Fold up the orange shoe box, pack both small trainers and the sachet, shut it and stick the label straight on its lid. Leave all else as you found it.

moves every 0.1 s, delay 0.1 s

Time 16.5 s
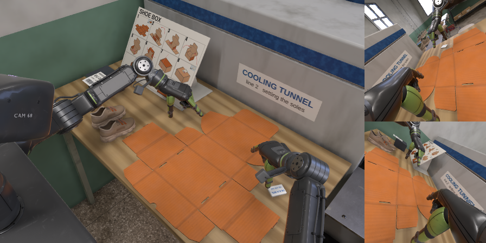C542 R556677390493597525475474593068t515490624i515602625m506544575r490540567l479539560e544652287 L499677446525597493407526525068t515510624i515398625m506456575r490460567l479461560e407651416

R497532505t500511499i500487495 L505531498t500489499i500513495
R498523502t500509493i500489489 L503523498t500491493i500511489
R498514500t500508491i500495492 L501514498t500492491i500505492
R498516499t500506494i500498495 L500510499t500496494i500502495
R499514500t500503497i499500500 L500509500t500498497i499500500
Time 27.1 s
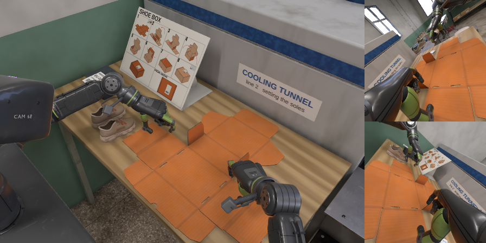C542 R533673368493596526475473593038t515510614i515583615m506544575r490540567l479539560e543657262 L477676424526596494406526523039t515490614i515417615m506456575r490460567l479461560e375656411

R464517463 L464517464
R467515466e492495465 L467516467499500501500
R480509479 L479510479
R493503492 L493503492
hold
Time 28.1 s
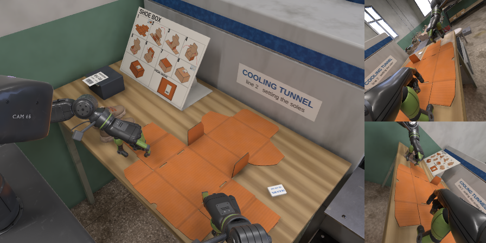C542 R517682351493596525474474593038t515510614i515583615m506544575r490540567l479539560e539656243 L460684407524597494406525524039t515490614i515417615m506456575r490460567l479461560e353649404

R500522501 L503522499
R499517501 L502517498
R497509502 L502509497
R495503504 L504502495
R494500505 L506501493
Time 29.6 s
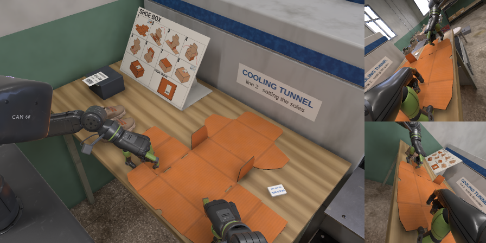C542 R517687350493597525474474593040t513509614i515583615m506544575r490540567l479539560e538656241 L467690399524597494406525525041t514492615i515417615m506456575r490460567l479461560e360658403

R499486499t505504499 L508485489t504494498
R496482503t501500500 L505482493t500499500
R493481506t498498500 L506481494t498502501
R492482508 L507482492
R490483509 L509483490
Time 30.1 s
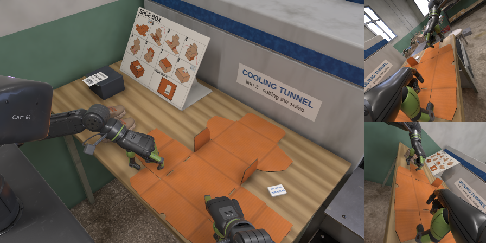C542 R518682348493596525474474593037t517512614i515583615m506544575r490540567l479539560e539654241 L471684394524597494406525524036t517487613i515417615m506456575r490460567l479461560e365659405

R489486510 L510486489
R488487511 L511487488
R494493505 L505493494
R505502494 L494502504
R513508486 L486508512
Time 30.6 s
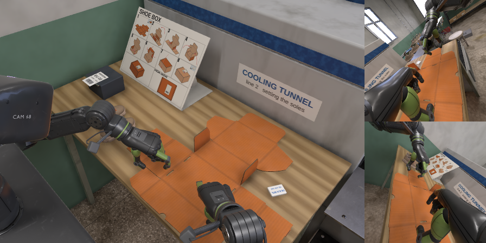C542 R513674353493596525474474593038t515510613i515583615m506544575r490540567l479539560e541656249 L477677389524597494406525524038t516489614i515417615m506456575r490460567l479461560e373661407

R514511483 L484511514
R514513484 L485513514
R513514486 L486514513
R511517489 L489516512
R508520491 L491520509
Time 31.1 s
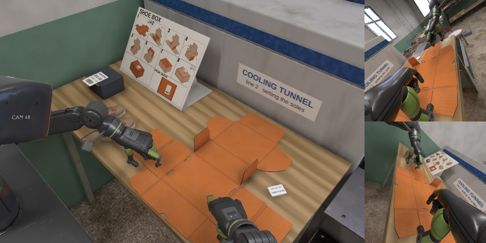C542 R520680346493596525474474593038t515510613i515583615m506544575r490540567l479539560e539651238 L469683396525597494406525524038t516489614i515417615m506456575r490460567l479461560e362657405

R505517494 L494517505
R502508497 L497508502
L499501500
hold
hold
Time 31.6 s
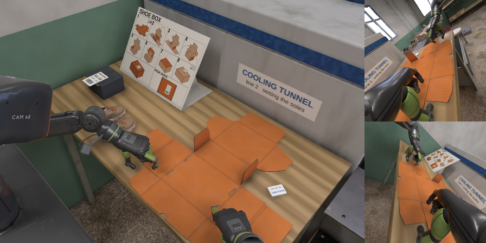C542 R523687344493596525474474593038t515510613i515583615m506544575r490540567l479539560e538651234 L467690399524597494406525524038t516489614i515417615m506456575r490460567l479461560e359657403

hold
hold
hold
R500499500
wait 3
R500503501 L500503499500499500500
R500507502500499500500 L500507498
R501508502500498500500 L500508497500499500500
R501507501 L501507497500499499500
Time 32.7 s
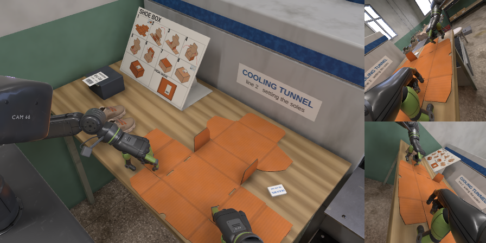C542 R523689344493596525474474593038t515510613i515583615m506544575r490540567l479539560e538652235 L467691398524597494406525523038t516489614i515417615m506456575r490460567l479461560e359657402

R501504501 L500504498500499500500
hold
R500500500
Rt500500501 Lt501501501
Lt501502501
hold
R499500501 L501502498
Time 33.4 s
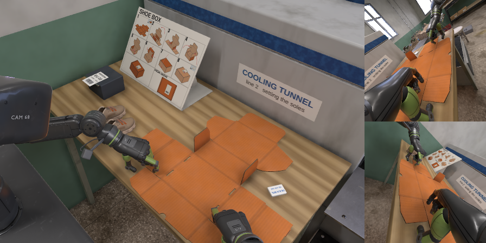C542 R523691345492596525473474593038t515511614i515583615m506544575r490540567l479539560e538653236 L467692398524597494406525522037t515489613i515417615m506456575r490460567l479461560e359658402

R497500503 L503500497
R495500505 L505499495
R493500506 L506499494
R494500505 L505500494t502501501
Rt500499500 L503500496
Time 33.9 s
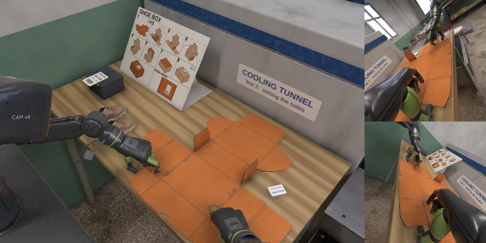C542 R522690346492597525473474593038t515511614i515583615m506544575r490540567l479539560e538655238 L468692396524597494406525522039t515490614i515417615m506456575r490460567l479461560e361659402

Rt501501500
Rt502502500 Lt503498500
hold
R499499501t503502500 L501499498t503497499
R498494502 L502495497
R497489503t504503499 L503489496t504496499
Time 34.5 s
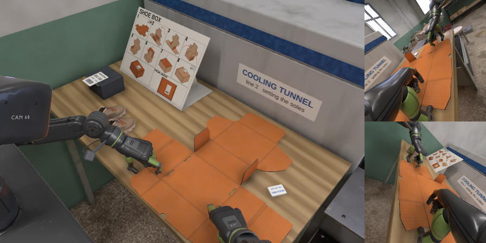C542 R521690347493597525472474593040t513509615i515583615m506544575r490540567l479539560e538655238 L469692396524597495406524522041t514492615i515417615m506456575r490460567l479461560e361660402

R496484503 L503483496
R495482504t505505498 L504481494t504495498
R493481505t505506498 L505482493t505494498
R491483507t505506498 L507483491t505494498
R490485509 L509485490t505494498
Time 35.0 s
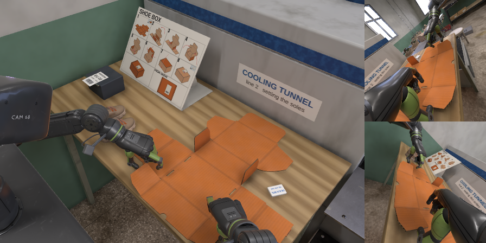C542 R520682348493597524472475593040t513509614i515583615m506544575r490540567l479539560e539654241 L471683394524597495406524523040t514491614i515417615m506456575r490460567l479461560e364659404

R489486510t506506498 L510487489
R488489511 L511489489
R488492512 L512492489t505497500
R488493512 L512493488t504499500
R494497505t503500501 L505497494t503500501
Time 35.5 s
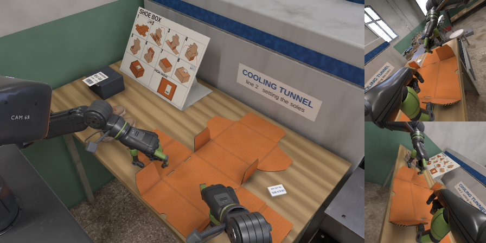C542 R515675353493597525472474593035t517514612i515583615m506544575r490540567l479539560e541655248 L476676390524597494406525522035t516487612i515417615m506456575r490460567l479461560e371661407

R505504494t502499502 L494504504
R512510486t501498502 L486510511t501501502
R514513484t500498502 L483513513t501502502
R513515485t500498502 L484515513t501502502
R513515486 L486515513
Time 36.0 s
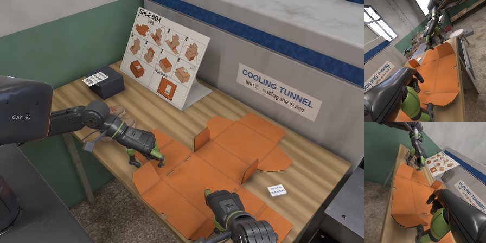C542 R519678349492597525472474593037t517511614i515583615m506544575r490540567l479539560e540654243 L471680393524597494406525522037t518489614i515417615m506456575r490460567l479461560e366659406

R512517488t498499500 L488516511t498501500
R509520491 L491519509
R506517494 L494517505t498500499
R502508497t499500500 L497508502
Lt499500500
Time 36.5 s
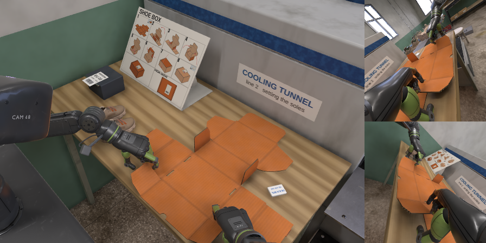C542 R524687345492596525473473592038t516510614i515583615m506544575r490540567l479539560e538652236 L467689398524597494406525522038t516490614i515417615m506456575r490460567l479461560e359656403

hold
hold
R490500508505500501500 L510500489499500495500
R482500516509499503500 L518500481498499490500
R484490514509500504500 L516490482497499490500
R490479509508502503500 L510479489497498492500
